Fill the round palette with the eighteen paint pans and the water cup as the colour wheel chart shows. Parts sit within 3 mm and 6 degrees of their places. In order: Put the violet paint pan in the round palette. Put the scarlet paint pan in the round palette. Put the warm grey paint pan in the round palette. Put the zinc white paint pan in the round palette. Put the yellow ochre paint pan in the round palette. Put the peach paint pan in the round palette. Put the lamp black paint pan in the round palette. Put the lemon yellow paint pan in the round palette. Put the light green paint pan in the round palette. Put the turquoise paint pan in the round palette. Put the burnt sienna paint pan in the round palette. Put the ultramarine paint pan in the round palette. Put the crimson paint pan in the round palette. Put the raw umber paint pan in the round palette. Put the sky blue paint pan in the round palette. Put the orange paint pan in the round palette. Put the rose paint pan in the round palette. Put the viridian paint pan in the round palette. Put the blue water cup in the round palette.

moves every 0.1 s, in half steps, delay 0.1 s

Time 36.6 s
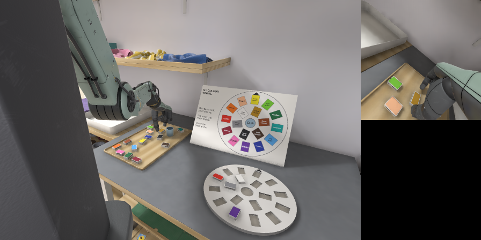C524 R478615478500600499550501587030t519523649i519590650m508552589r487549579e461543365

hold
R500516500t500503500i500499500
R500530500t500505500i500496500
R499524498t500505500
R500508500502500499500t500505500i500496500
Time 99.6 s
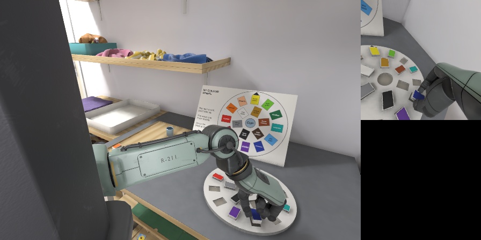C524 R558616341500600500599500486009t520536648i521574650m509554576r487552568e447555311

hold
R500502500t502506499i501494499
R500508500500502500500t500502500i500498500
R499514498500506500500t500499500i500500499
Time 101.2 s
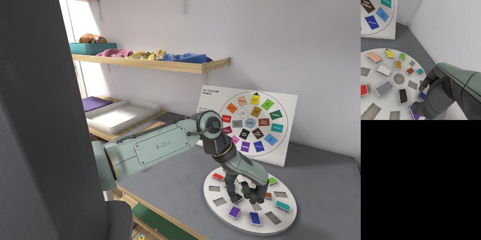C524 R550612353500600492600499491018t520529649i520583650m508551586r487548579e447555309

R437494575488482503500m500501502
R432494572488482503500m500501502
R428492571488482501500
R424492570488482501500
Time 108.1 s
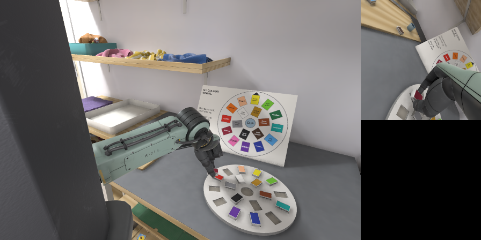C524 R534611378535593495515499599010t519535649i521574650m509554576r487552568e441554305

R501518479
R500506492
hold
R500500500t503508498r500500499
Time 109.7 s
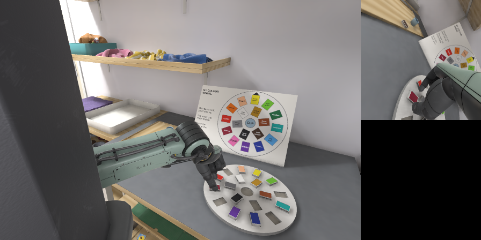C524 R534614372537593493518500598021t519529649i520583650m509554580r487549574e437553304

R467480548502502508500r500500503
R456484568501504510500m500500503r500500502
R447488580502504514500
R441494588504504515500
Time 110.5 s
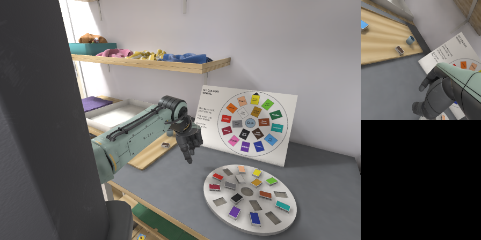C524 R513609402521598494524501597019t519530649i520583650m508553588r487549580e451555304

R434506594507504517500m500499501
R436512594506504515500m500499501
R438518593504504515500m500500501
R444520583504504515500
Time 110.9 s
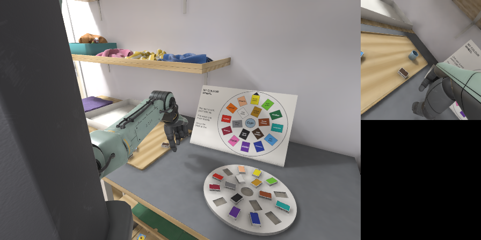C524 R499611423510599497527500596019t519530649i520582650m508552589r487549580e458556315

R455520570506504513500
R467516548505502509500
R483512527503500505500
R493508512503500503500
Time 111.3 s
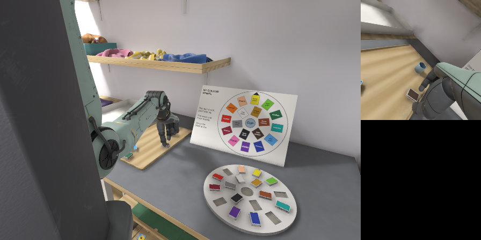C524 R488615439502600499530501595019t519530649i520582650m508552590r487549580e461555326

hold
R500500500
hold
Ri500499500
R500510500500502500500t500504500i500496500
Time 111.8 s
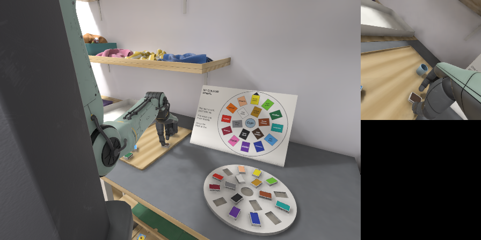C524 R487616441500600500530500595019t519530649i520582650m508552590r487549580e461555328

R500526500t500505500i500495500
R500526500500502500500i500494500
R502512499t500504500i501494500
Rt500504500i501494500
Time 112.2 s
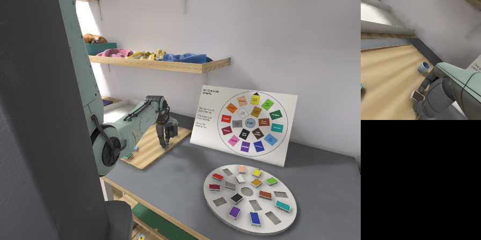C524 R487620441500600500531500595012t520534649i520578650m508552590r487549580e461555328

R499500498t500499500i500499500
Rt500503499i500496499m500500499r500500499
Rt501507498i501492497m500499496r500500496
hold
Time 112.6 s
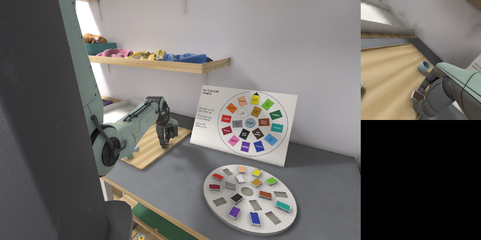C524 R487620441500600500531500595011t519534649i521575651m508553590r487549580e461555328

Rt500509498i501492498m500500496r500500496
R500490500t501509498m500500496r500500497
R500476500m500500496r500500497
R503466497500502500500t501508498m500500496r500500497
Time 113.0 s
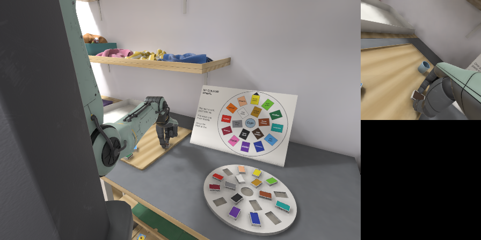C524 R487619441500600500531500595009t519535648i521574650m508552584r487549574e461555328

R510462489500504500500m500500496r500501497
R524462473500510500500
R542466456500518500500m500500496r500501497
R560474436500524500500
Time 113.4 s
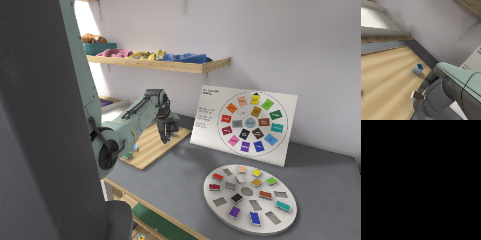C524 R490611438500600500535500594009t520536648i521574650m508552580r487549571e461555325

R572480421498530501500
R578488411498534501500m500502498r500501498
R581496410500534500500
R581500410498534499500
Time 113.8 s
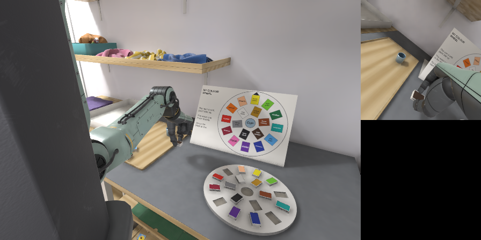C524 R504606421499600501555500584009t520536648i521574650m508553576r487550568e458556315

R581502410498534499500
R582502412498534499500
R581502410498536499500
R583502409498536499500
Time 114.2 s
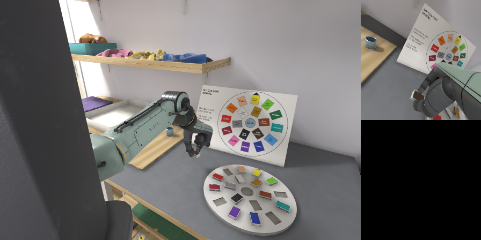C524 R522606401499600501574500567010t520536648i521574650m508554575r487551567e453556308

R581504410499534496500
R581508410499534496500
R583516409498536499500
R584522411498536499500
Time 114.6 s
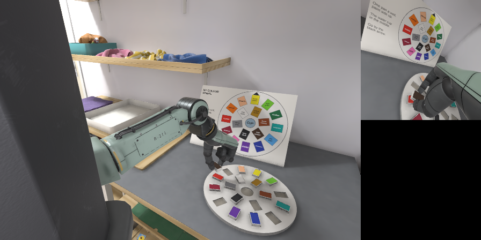C524 R540607381499600501589500546010t520536648i521574650m508554575r487551567e449555308

R582526412498534499500
R573528418498530499500
R562526430497526497500
R547520450497520497500
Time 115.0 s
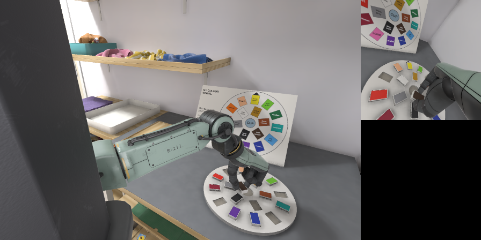C524 R556613362498600502598501522010t520536648i521574650m508554575r487551567e452556312

R527516470498512499500
R515510488498506499500
hold
R500500500
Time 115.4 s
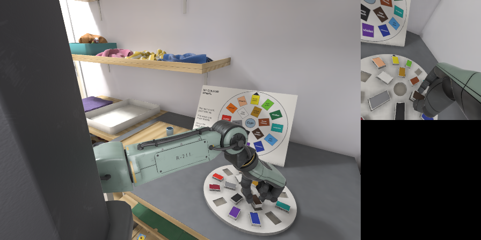C524 R563616354499600501599501512010t520536648i521574650m508554575r487551567e455556314

hold
Ri501493498r500501500
R499506498500502500500t501503499i501496499
R499514498500506500500t500499500i500501500r500499500
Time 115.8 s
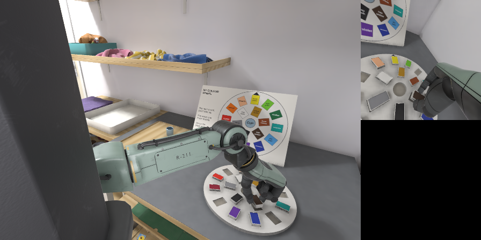C524 R564616354500600500599500512010t520536648i521574650m508554575r487551567e455556314

R500514500r500499500
R500508500
Rt500499500i500501500
Rt500498500i500501500
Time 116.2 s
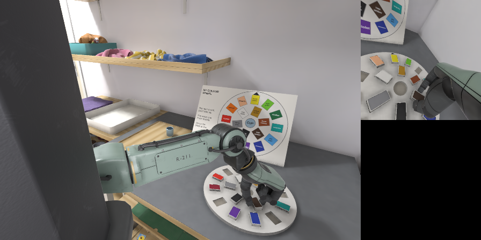C524 R564619354500600500600500509012t520534648i521576650m508554575r487551567e455556314

R500490500t500494500i499506500m500500501r500500501
R500476500t500495500i499507499m500499506r500498506
R497472505t500497500m500497507r500499508
R489480513500502500500t500501500i500502500m500499509r500500508
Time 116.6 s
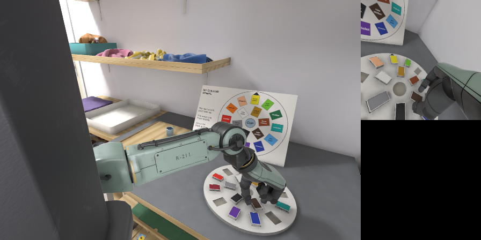C524 R564616354500600500600500509019t519529649i520581650m508554577r487550569e454556314

R474490534t500501500m500501505r500500506
R453496558498504501500m500501505r500499504
R439498572498506501500r500499503
R427500576500506500500
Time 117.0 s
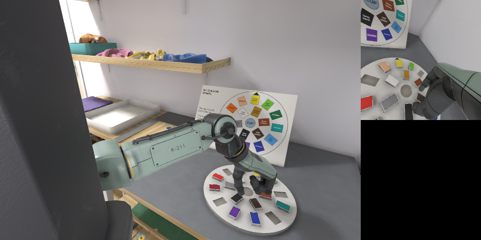C524 R558613361500600500600500507019t519530648i520583650m508553586r487549578e453556313

R422502573500506500500m499500502
R417502568501506502500
R414500565501506502500m500500502
R413496561499506502500
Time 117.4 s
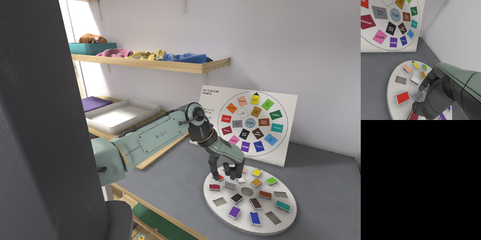C524 R541613377501600499600499502019t519530648i520583650m508553589r487548580e453556309

R410494557499506502500
R407494556501506504500
R403492555501506504500
R401490554
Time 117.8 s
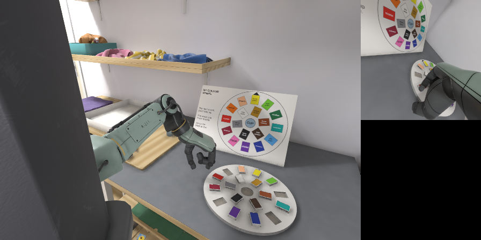C524 R521612390501600498600499497019t519530648i520583650m508553590r487548580e455556309

R395490555499502504500
R391490556
R387492557501498504500
R386496560501494504500
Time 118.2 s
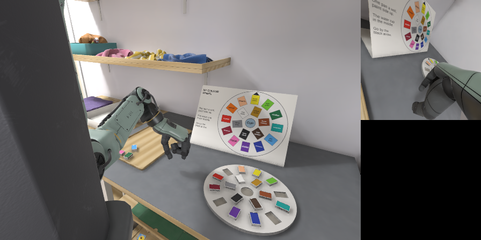C524 R499610402501600498600498494019t519530648i520583650m508553590r487548580e458556316

R387502564499492504500
R387508566499488504500
R391514571501482504500
R397518571501478504500
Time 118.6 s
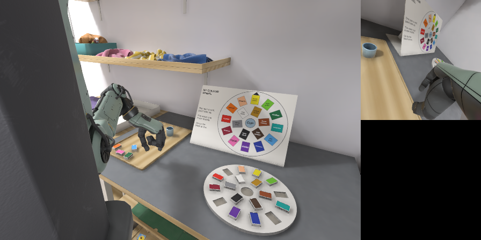C524 R474610416502600499600498500019t519530648i520583650m508553590r487548580e456555328

R409520568501478504500
R425520561501478504500
R453516542501484504500
R475512523501490504500
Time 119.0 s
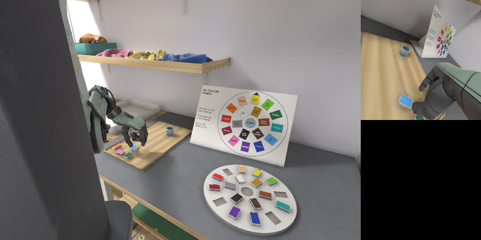C524 R454614431501600499599499516019t519530648i520583650m508553590r487548580e450553340

R490506511
hold
hold
R501516502500498500500t500501500i500498500
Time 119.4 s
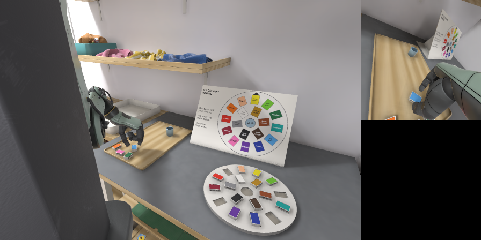C524 R451616434500600500598500520019t519530648i520583650m508553590r487548580e449552343

R501528502t500504500i500495500
R502522501i500494500
Rt500504500i500494500
R500502500t500504500i501494500
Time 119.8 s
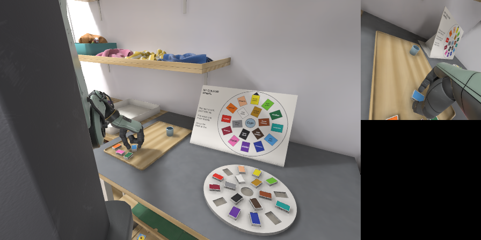C524 R451620434500600500598500521014t520533648i521579650m508553590r487548580e449552343

R499500498i501494500
Rt500499500i500498500
Rt500503499i500495498m500500499r500500499
Rt501508498i501493497m500499496r500500496
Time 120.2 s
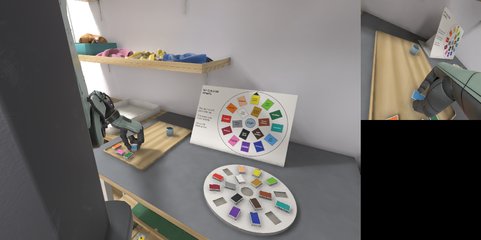C524 R451620434500600500598500521011t520534649i521575651m508553590r487548580e449552343

R500498500
R500484500t501509498i501493498m500500496r500500496
R502472499m500500496r500500497
R507472496m500500496r500500497
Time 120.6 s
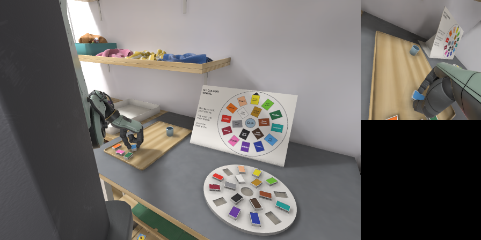C524 R451618434500600500598500521009t520535648i521573650m508552586r487548576e449552343

R518480491500498500500m500500496r500500497
R540484481500496500500m500500496r500501497
R562484469500494500500
R584486457498494501500m500500496r500501497
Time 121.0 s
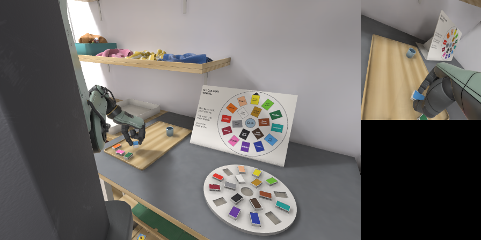C524 R456613432500600500597500523009t520535648i521574650m508553581r487549572e451553338

R601486450498494499500
R606486447
R606486447m500502498r500501498
R606488447499502498500
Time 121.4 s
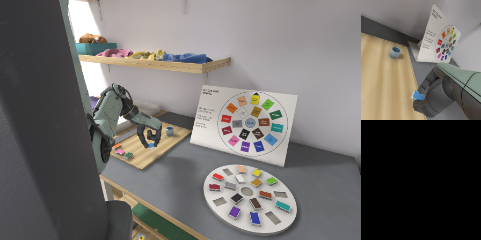C524 R476610421500600499596501527009t520535648i521574650m508553577r487550569e457556324

R608490446499504498500
R607490444499504498500
R605490445499504496500
R605490443499506496500
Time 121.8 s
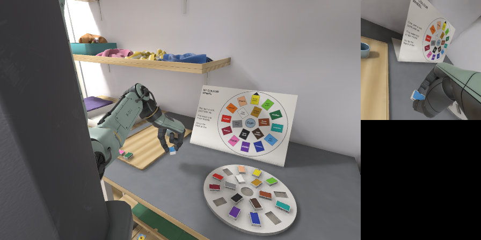C524 R500608409499600498597502525010t520535648i521574650m508555575r487551567e458556314

R602490441499506498500
R601490438501506498500
R599492436501506496500
R596498433
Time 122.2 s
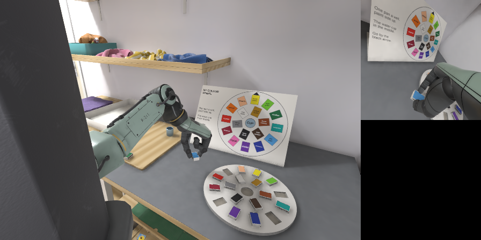C524 R522605396499600499598501521010t520535648i521574650m508555575r487551567e455556310

R592500434
R587504431499500498500
R583508430
R580514427499496498500
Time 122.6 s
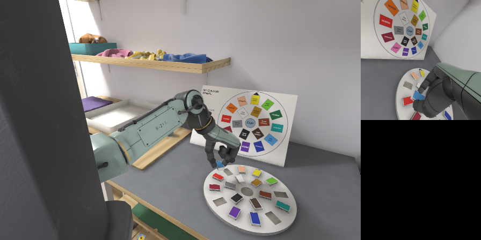C524 R542605380499600499598501520010t520535648i521574650m508555575r487551567e453556310

R575518424501494498500
R570520423501492498500
R566524420499490498500
R564526421499488498500
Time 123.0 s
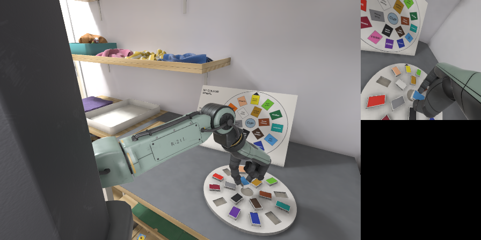C524 R558609364499600500597501525010t520535648i521574650m508555575r487551567e454556313

R556528423499488498500
R546526432499488498500
R531518452500490500500
R516510473500494500500
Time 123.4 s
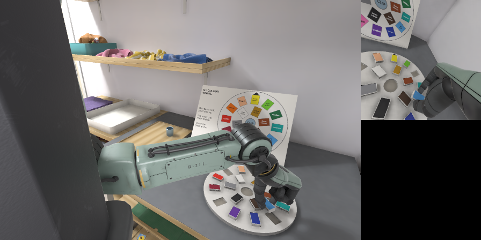C524 R570615347500600500594500534010t520535648i521574650m508555575r487551567e459556316

R505504488499498498500
hold
hold
hold
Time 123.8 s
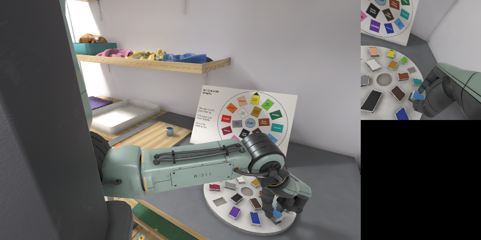C524 R572616343500600500593500537010t520535648i521574650m508555575r487551567e461556316

R500510500t501506499i501495499r500501500
R501516502t500502500i500498500
R501514502t500499500i500500499r500499500
R500506500500500500500i500500499r500499500
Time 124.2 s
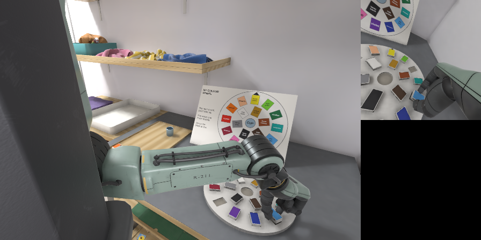C524 R572618344500600500593500537011t520535649i521574650m508555575r487551567e461556316

Rt500499500i500501500
R500498500t500499500
R500486500t500497500i499503500
R498472501t500494500i499508500m500498503r500499504
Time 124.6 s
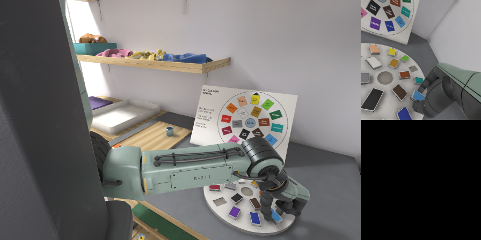C524 R572619344500600500593500537013t520533649i521576650m508555575r487550567e461556316

R493472506500506500500t500491500i499511500m500500505r500499506
R486482516498512501500t500491500i499511500m500499506r500500508
R471488533498522501500t500495500m499500507r500499507
R460488544498530499500m499500507r500499506
